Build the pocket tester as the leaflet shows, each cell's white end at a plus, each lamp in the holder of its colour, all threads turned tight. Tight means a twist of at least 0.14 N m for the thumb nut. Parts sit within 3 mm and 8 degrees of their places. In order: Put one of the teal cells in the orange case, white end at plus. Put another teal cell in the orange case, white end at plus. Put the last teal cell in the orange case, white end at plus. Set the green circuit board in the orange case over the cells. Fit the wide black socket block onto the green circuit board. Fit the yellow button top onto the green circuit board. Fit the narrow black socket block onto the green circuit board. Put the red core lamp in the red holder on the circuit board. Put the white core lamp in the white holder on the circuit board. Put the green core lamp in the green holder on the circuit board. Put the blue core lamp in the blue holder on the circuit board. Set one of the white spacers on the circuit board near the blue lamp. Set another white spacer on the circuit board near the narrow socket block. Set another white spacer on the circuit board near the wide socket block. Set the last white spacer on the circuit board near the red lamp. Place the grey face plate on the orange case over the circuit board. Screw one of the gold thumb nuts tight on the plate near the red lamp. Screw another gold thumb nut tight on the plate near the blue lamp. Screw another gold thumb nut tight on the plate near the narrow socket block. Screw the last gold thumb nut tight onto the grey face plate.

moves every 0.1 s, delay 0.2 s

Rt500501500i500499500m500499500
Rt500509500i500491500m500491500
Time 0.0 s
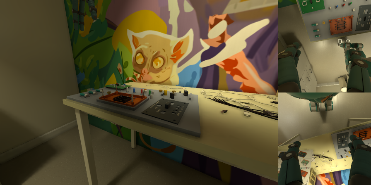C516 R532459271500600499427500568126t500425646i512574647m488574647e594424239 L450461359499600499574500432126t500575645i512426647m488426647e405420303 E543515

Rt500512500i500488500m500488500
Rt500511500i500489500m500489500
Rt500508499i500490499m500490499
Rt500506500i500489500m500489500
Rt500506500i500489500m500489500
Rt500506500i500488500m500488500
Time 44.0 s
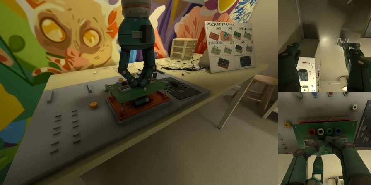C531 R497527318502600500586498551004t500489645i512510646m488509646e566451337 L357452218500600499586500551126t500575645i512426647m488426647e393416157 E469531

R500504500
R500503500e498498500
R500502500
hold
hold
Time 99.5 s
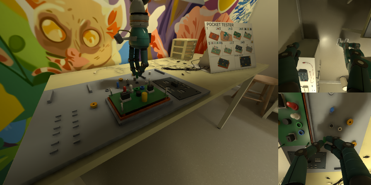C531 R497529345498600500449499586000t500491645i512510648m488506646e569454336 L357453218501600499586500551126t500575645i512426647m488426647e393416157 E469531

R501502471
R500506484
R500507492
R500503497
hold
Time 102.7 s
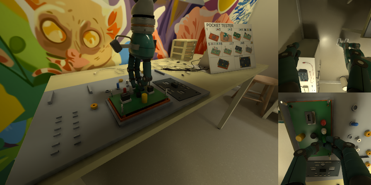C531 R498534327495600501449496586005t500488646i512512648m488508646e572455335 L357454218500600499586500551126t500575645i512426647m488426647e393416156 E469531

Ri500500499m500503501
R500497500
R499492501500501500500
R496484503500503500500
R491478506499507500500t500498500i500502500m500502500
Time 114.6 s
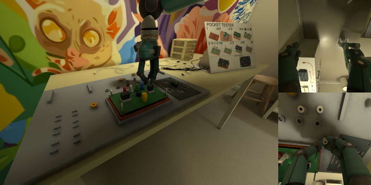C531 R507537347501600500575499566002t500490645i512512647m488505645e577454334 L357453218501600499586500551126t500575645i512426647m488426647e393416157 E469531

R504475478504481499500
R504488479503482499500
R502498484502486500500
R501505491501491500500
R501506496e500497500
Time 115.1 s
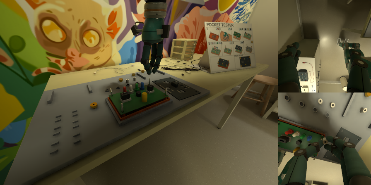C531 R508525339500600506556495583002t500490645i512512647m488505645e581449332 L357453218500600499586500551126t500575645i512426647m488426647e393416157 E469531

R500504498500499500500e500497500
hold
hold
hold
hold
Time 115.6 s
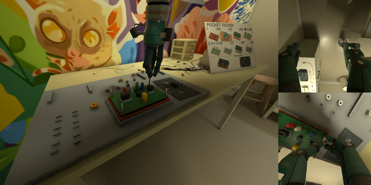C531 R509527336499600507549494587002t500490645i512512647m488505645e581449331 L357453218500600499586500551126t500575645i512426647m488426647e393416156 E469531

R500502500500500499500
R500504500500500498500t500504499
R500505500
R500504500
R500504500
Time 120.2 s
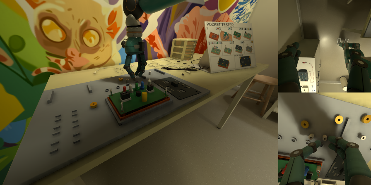C531 R494537360501600499570500572019t500481645i512517646m488518646e561458338 L357452218500600499586500551126t500575645i512426647m488426647e393416157 E469531

R500502500
R500504500500501501500
R500506500
R500507500
R500508500
R500507500
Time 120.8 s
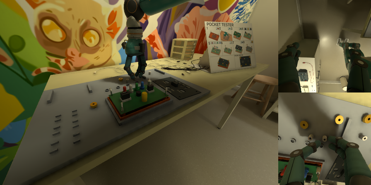C531 R494539360500600499570500571019t500481645i512517646m488518646e562459338 L357452218500600499586500551126t500575645i512426647m488426647e393416157 E469531

R500504500
R500502500t500504500i500497500m500496500
Rt500505500i500496500m500495500
Ri500496500
Rt500505500i500496500m500495500
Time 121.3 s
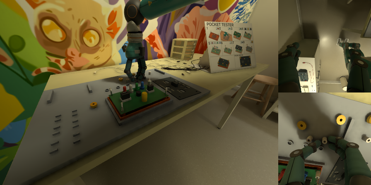C531 R494541360500600499570500571016t500483645i512516646m488517647e561460338 L357452218500600499586500551126t500575645i512426647m488426647e393416157 E469531

Rt500505500i500496500m500495500
Rt500505500i500496500m500495500
Rt500499500i500501500m500494500
Rt500499500m500494500
Rt500501500i500499500m500497500
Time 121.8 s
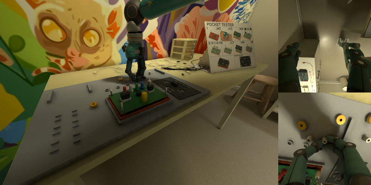C531 R494541360500600499570500571006t500489646i512513647m488510647e561460338 L357452218500600499586500551126t500575645i512426647m488426647e393416157 E469531

Rt500505499i500495499m500498499
Rt500506498m500498498
R500499500t500506498i500494498m500498498
R500496500
R500492499
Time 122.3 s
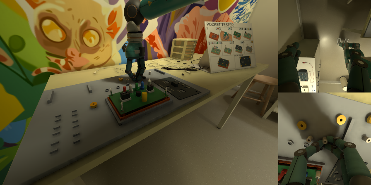C531 R494541360500600499570500571002t500490646i512513647m488506646e561460338 L357452218500600499586500551126t500575645i512426647m488426647e393416157 E469531

R502487497
R507480490500499500500
R513475480501498500500
R520474467502498500500
R526476457502498500500
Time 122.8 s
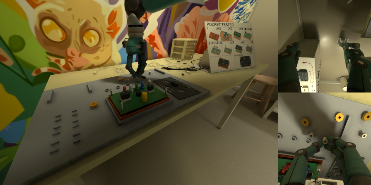C531 R495535358500600499570500572001t500491645i512513647m488505645e564457337 L357452218501600499586500551126t500575645i512426647m488426647e393416157 E469531

R530482452501497500500
R531489450501497499500e532483486
R530495451502497499500
R527499455502497500500
R521503465
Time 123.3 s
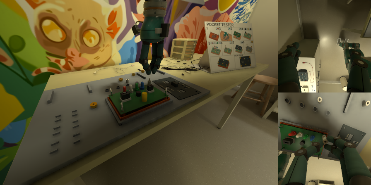C531 R509524335500600504566497575001t500491645i512513647m488505645e582447331 L357452218501600499586500551126t500575645i512426647m488426647e393416157 E469531

R514505477500499499500
R508507487
R504506494
R501503498
R500501500
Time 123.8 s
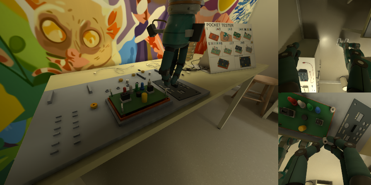C531 R519526318500600507564495577001t500491645i512513647m488505645e590447327 L357453218501600499586500551126t500575645i512426647m488426647e393416156 E469531

hold
hold
R500502500
R500504500499499499500
R499504499
R499504500
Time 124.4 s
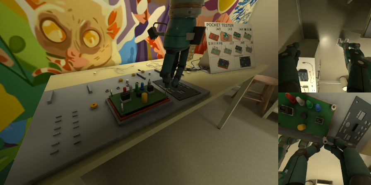C531 R520527317501600506564495577001t500491645i512513647m488505645e590447327 L357453218500600499586500551126t500575645i512426647m488426647e393416156 E469531

R500504500
R501504500
R500504500
R500504500
hold
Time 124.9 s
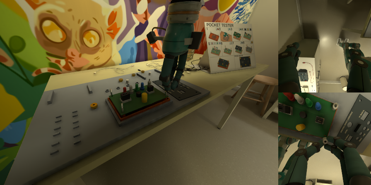C531 R520529317502600505563495578001t500491645i512513647m488505645e589448328 L357453218500600499586500551126t500575645i512426647m488426647e393416156 E469531

hold
hold
R500502500
R500505500
R500507500t500503499i500493498
R500508500
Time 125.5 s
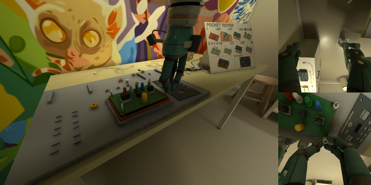C531 R520531317501600505563495578001t500491645i512513647m488505645e588449328 L357453218500600499586500551126t500575645i512426647m488426647e393416156 E469531

R500508500
R500508500
R500506500
R500504500t500503499i500495498
Rt500501499i500498499
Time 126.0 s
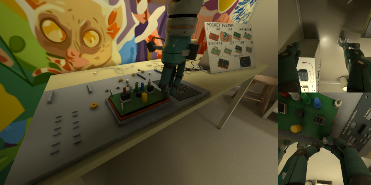C531 R520535317502600505563495578002t500490646i512513647m488505645e588451328 L357453218500600499586500551126t500575645i512426647m488426647e393416156 E469531

Rt500499500i500501500m500501500
Rt500497500i500502500m500503500
Rt500496501i500503500m500504500
Rt500494500i500504499m500505500
Rt500491501i500504499m500507501
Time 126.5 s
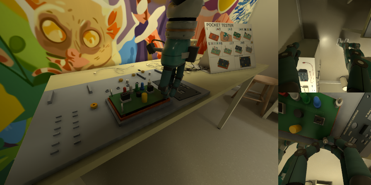C531 R520536317501600505563495578004t500490645i512515648m488507645e588452329 L357453218500600499586500551126t500575645i512426647m488426647e393416156 E469531

Rt500491501i500501499m500507501
Rt500492501i500499500
Rt500493501m500503501
Rt500496501
R500497500t500501500
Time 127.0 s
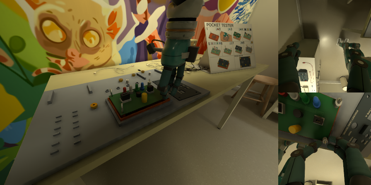C531 R520536317501600505563495578018t500481645i512517647m488515646e587452329 L357453218500600499586500551126t500575645i512426647m488426647e393416156 E469531

R500492500t500503500m500501500
R499485501500501500500t500503500
R496480504t500501500i500501500m500502500
R487479513499504500500m500501500e493490503
R478482524499507501500e484493507
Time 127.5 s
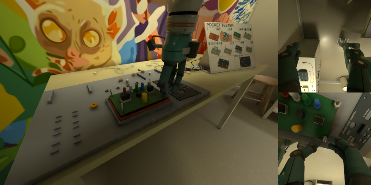C531 R520532317501600505563495577018t500481646i512517647m488516646e588450328 L357453218500600499586500551126t500575645i512426647m488426647e393416156 E469531

R468490534499509501500e475500512
R462498540498510500500
R460505542498511500500
R461511541498512501500
R464516539499511501500
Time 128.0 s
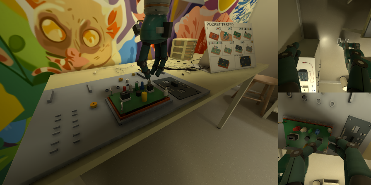C531 R507530330501600503573497568019t500481646i512518647m488517647e579453331 L358457216500600499586500551126t500575645i512426647m488426647e395421155 E469531

R468519535499509501500
R476519526499507501500
R485517516500504501500e482508502
R493513508501502500500
R497508503
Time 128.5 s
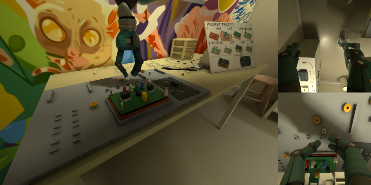C531 R487534352501600498585500553019t500481646i512518647m488517647e557458338 L357452218500600499586500551126t500575645i512426647m488426647e393416157 E469531

hold
hold
hold
R501502500
R501505500500501500500
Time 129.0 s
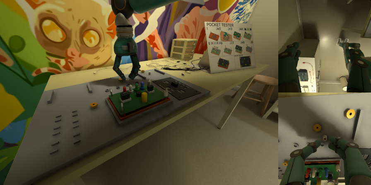C531 R486537354501600499586500552019t500481646i512518647m488517647e555459339 L357453218500600499586500551126t500575645i512426647m488426647e393416157 E469531

R500507500
R500508500
R500507500
R500506500
R500504500
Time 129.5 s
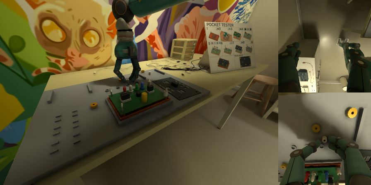C531 R486541354501600499586500551019t500481646i512518647m488517647e555461339 L357453218500600499586500551126t500575645i512426647m488426647e393416157 E469531

R500502500t500505500i500495500m500496500
R500501500m500495500
Rt500505500i500494500m500495500
Rt500505500i500494500m500495500
Rt500505500i500493499m500495500
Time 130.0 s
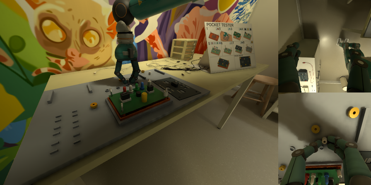C531 R486542354501600499586500551011t500486646i512515647m488513647e555461339 L357453218500600499586500551126t500575645i512426647m488426647e393416157 E469531

Rt500505500i500493499m500495500
Rt500501500i500497499m500495500
Rt500501499i500497499m500497500
Rt500505498i500494498m500498499
hold
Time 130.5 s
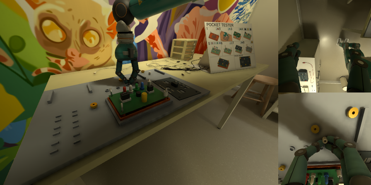C531 R486542354501600500586499551004t500489646i512514648m488507647e555461339 L357453218500600499586500551126t500575645i512426647m488426647e393416157 E469531

R499501499t500505498i500493498m500499499
R499500499
R499497499500500500500
R500492498t500503499
R500487496500502500500m500501500
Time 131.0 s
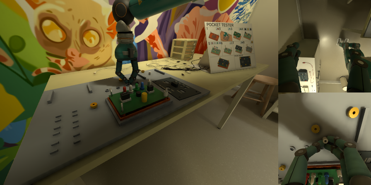C531 R486541354501600499586499551001t500491645i512514648m488505646e555461339 L357453218501600499586500551126t500575645i512426647m488426647e393416157 E469531

R500481487500508500500
R500476477500514499500t500503499
R501476465500521499500
R501479456500526499500
R501484452500528498500
